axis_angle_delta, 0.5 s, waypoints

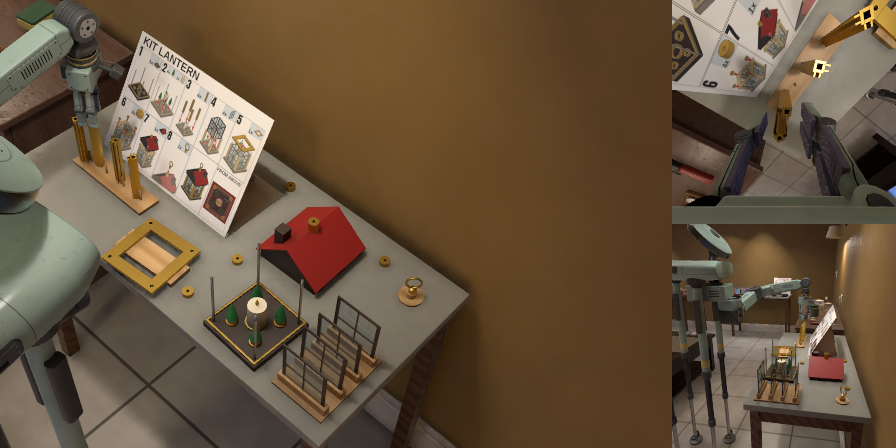R 680 335 175, 0 0 -100, -89 -45 0, 42. Base. Camera -303 -812 1504, 59 30 -75, 54 -84 8

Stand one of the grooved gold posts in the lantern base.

position: 0.0 0.0 -0.4; rotation: 0.29 -0.19 0.94 0.3
